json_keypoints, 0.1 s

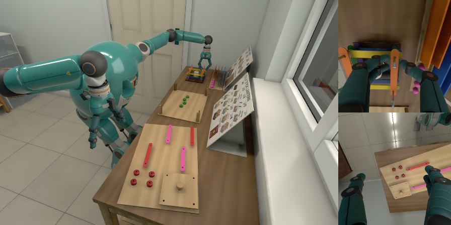R 365 -471 251, 0 0 -100, 0 100 0, 126, tips 0 -75 146, 12 74 147, -12 74 147. L 452 676 88, 0 0 -100, 100 6 0, 22, tips 0 20 145, 12 -19 147, -12 -19 146. Base. Camera 735 -842 666, -30 76 -57, 92 38 3
{"right": {"points": [365.4, -471.0, 371.0, 365.3, -544.0, 251.0, 365.5, -397.9, 251.0], "thumb": [0.0, -74.9, 145.6], "index": [11.5, 73.7, 146.7], "middle": [-11.5, 73.6, 146.7]}, "left": {"points": [451.3, 675.9, 207.8, 472.7, 677.3, 87.8, 430.6, 674.9, 87.7], "thumb": [0.0, 20.2, 145.2], "index": [11.5, -19.3, 146.6], "middle": [-11.5, -18.9, 146.2]}, "base": [0.0, 0.0, 0.000]}

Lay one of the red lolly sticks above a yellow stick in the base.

{"right": {"points": [365.3, -471.0, 370.7, 365.2, -544.0, 250.7, 365.4, -397.9, 250.7]}, "left": {"points": [451.8, 671.4, 239.8, 473.3, 672.9, 119.8, 431.1, 670.5, 119.7], "thumb": [0.0, 19.6, 145.2], "index": [11.5, -18.8, 146.5], "middle": [-11.5, -19.0, 146.1]}}
